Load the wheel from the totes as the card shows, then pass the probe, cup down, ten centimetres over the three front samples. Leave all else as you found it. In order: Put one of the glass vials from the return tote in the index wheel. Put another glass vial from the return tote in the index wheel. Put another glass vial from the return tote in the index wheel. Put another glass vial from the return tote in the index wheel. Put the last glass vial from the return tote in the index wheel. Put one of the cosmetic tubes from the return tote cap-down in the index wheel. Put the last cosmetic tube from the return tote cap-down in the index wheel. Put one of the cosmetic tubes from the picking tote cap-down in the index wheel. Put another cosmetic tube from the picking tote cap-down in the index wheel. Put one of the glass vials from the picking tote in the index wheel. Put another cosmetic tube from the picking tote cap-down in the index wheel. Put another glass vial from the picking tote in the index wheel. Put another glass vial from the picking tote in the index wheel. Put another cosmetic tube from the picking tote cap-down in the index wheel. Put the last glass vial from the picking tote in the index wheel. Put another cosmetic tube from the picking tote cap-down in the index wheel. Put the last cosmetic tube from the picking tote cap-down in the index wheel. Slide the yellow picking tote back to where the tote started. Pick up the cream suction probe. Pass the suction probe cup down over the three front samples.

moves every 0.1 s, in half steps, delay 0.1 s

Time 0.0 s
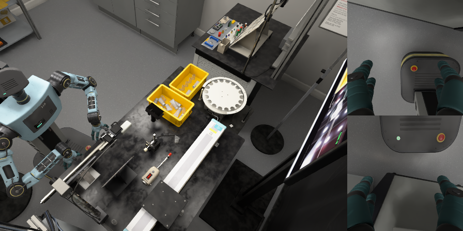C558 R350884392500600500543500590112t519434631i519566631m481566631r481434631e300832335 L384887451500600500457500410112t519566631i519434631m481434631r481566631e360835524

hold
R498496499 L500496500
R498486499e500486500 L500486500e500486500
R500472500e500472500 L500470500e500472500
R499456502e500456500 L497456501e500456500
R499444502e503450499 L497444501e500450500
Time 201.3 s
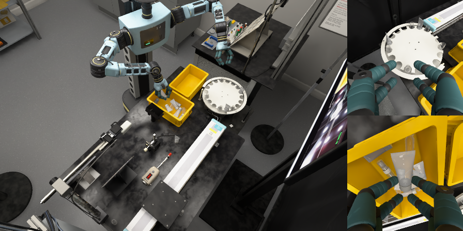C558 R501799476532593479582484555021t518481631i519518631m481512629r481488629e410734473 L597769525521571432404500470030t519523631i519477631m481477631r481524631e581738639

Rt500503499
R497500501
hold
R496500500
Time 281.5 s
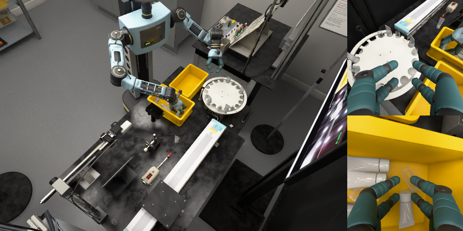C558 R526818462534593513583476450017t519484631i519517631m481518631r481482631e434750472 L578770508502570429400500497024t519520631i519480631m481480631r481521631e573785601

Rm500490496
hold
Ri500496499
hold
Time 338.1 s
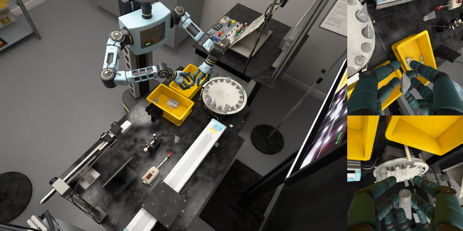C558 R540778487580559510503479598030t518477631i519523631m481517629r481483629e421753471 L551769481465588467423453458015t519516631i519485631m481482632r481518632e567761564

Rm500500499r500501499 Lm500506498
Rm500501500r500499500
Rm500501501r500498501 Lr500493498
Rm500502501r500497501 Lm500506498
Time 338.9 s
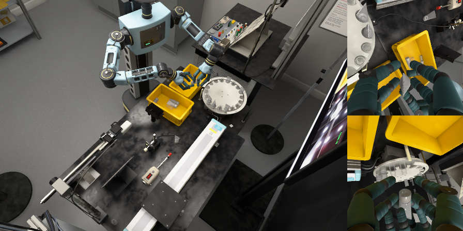C558 R540777487580559510503479598032t518476631i519524631m481523631r481478630e421753471 L552769481465588467423453458015t519516631i519485631m481483631r481517632e567761564

Lm500508497
R496498503 L503496504r500491497
R479486501502502501500 L515486505499500497500
R463474497505506503500 L531478509499498493500m500509497
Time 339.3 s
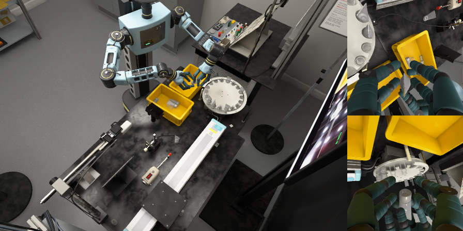C558 R540777487580559510503479598032t518476631i519524631m481524631r481476631e420753471 L552768481465588467422453458015t519516631i519485631m481483631r481517632e567761564

R452470494514514507500 L552482526497492479500r500490497
R454478490528524512500t500504500i500496500m500496500r500504500 L570498548494484463500e548494556
R463494488545538518500t500503499i500495499m500495499r500505499 L592516575490476448500e566508591
R475506487559552525500t500503500i500496500m500497500r500504500 L607530594489472438500m500510497r500490496
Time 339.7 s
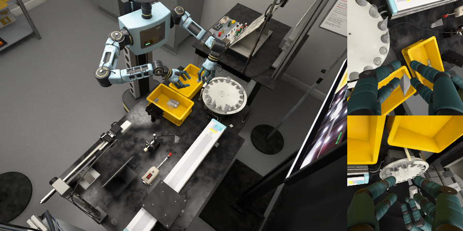C558 R532773485579561509514469594029t518477631i519523631m481523631r481477631e415751472 L562767486481591463419464454015t519516631i519485631m481483631r481517632e570759568

R481516484568564530500t500502500i500496499m500496499r500504499 L614536602489470432500r500489496
R482520482571570531500i500500501m500500501r500500501 L611540600491472433500
R480522481571576531500t500502499i500496499m500496499r500504499e517490497 L590552583493476443500m500511497
R480520481570576531500t500500501i500501501m500501501r500499501 L567562563495482457500r500489496
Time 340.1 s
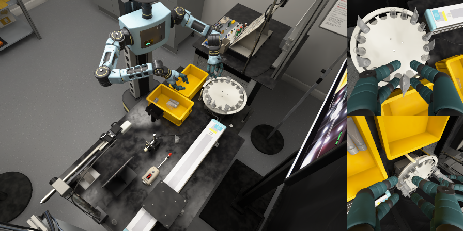C558 R529776482570571507552442562023t518480631i519519631m481520631r481481631e414751472 L582773503524587457420492441015t519516631i519485631m481483631r481517631e581763589

R484518483560570528500i500501500r500499500 L539570538497488474500
R486516484551562523500t500499501 L521566520m500512496
R488512487536548518500m500501500 L507546508500498496500r500488496
R490510493527538513500
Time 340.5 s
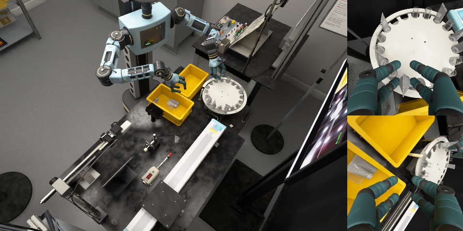C558 R526780479561579507578439512024t518480632i519520631m481520631r481480631e417749471 L590785509540581457424503436015t519516631i519485631m481483632r481517631e583768602

R490510493528542516500 L499504502m500513496
R488512489535554520500
R485516486544570524500e519492498 Lr500488495
R482520482547580526500e519488498 Lm500513495r500487495
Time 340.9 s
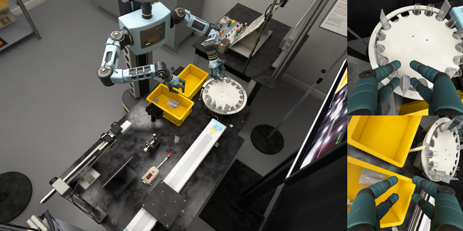C558 R524782477554584506583448478024t518480631i519520631m481520631r481480631e418749471 L590786509540581457424504436015t519516631i519485631m481483632r481517632e583769603

R481520484545580527500
R485516486538574523500
R488512489527558518500 Lm500514495
R490508493518544513500
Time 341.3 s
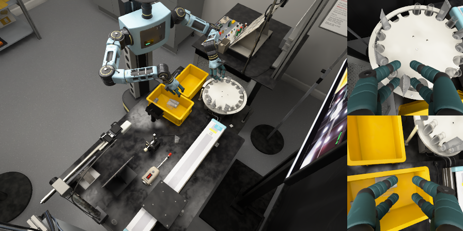C558 R521786474543590506567472431024t518480631i519520631m481520631r481480631e421748471 L590786509540581457424504436015t519516631i519485631m481483632r481517631e583769603

R490510493518546513500 Lm500514494r500486494
R489512490522556518500
R485516486527574522500
R482518482529588526500 Lm500514494
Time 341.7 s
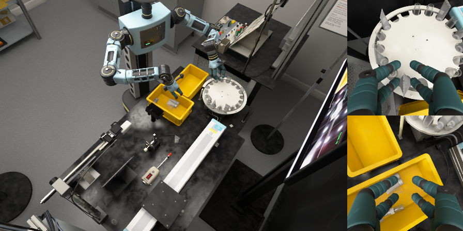C558 R519788472536593506544488411024t518480631i519520631m481520631r481480631e423748471 L590786509540581457424504436015t519516631i519485631m481483631r481517631e583769603

R482522482529598528500e522492500
R480522481526602529500e527488500 Lm500515494r500485494
R480522481524602528500
R482520482520596528500
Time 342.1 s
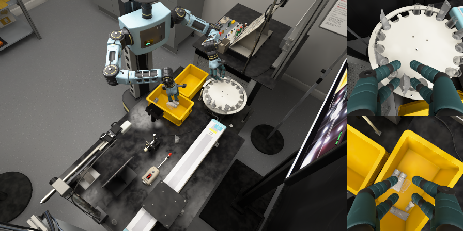C558 R515792468521598505480509402024t518480631i519520631m481520631r481480631e427746471 L590786509540581457424504436015t519516631i519485631m481483631r481517631e583769603

R485516486516580522500
R489512490512558517500 Lr500484494
R494506495506534510500
R496502498 Lm500516494
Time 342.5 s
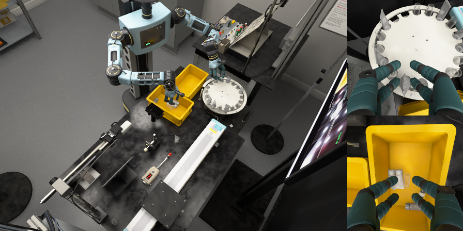C558 R513795466513599506444512418024t518480631i519520631m481520631r481480631e430746471 L590786509540581457424504436015t519516631i519485631m481483631r481517631e583769603

Lr500483494
hold
hold
R499520502 L497504501500500496500
R499542502 L498510504499500493500
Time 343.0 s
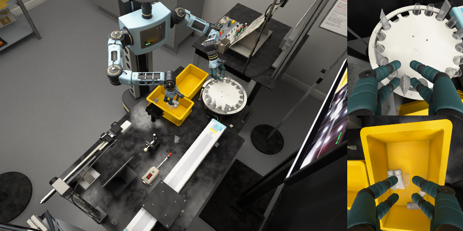C558 R513795465512599506441512420024t518480631i519520631m481520631r481480631e431746471 L590786509540581457424504436015t519516631i519485631m481483631r481517631e583769603

R499572502500498500500 L498520504r500482494e500502509
R498590499 L499528502m500517494
R497592501 L497534501
R497584501 L499532502r500482493
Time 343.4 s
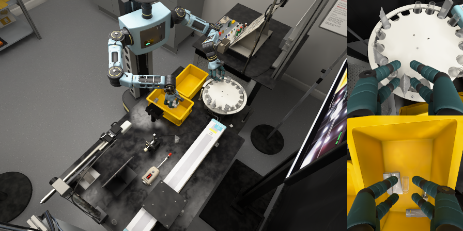C558 R514806465511599507441512420024t518480631i519520631m481520631r481480631e431751471 L590789509542580457424506436015t519516631i519485631m481483631r481517632e582769604

R499566502 L499522502
R499552502e505516503 Lm500518493
R497530501
Lm500519493r500483492
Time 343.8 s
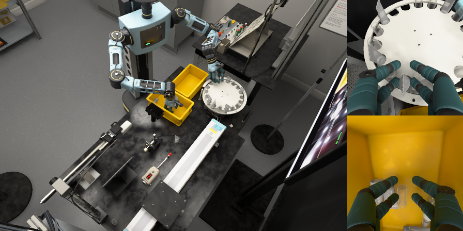C558 R513819465511599507442512420024t518480631i519520631m481520631r481481631e432756472 L590794509543580457424506435015t519516631i519485631m481483632r481516632e582771605

R499502502
Rt500506499i500496500m500496500r500504500 Lt500506500i500494500m500513494r500489494
Lt500507500i500492500m500511494r500492494
Ri500496500 Lm500510494r500493495
